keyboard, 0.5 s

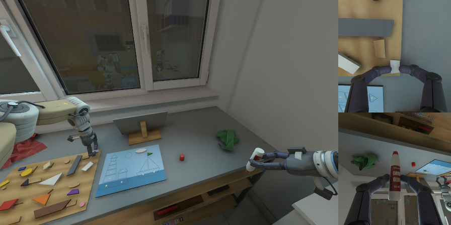R 312 353 254, -34 72 61, -88 -1 -48, 19, tips 0 -17 146, 0 18 146. L -426 538 436, 0 100 0, -32 0 95, 14, tips 0 17 130, 0 -14 130. Base. Head 14 31. Camera 546, 0 52 85, 100 0 0

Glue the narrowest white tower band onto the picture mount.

R> x15 L> d30 r36 s17 e2 x14
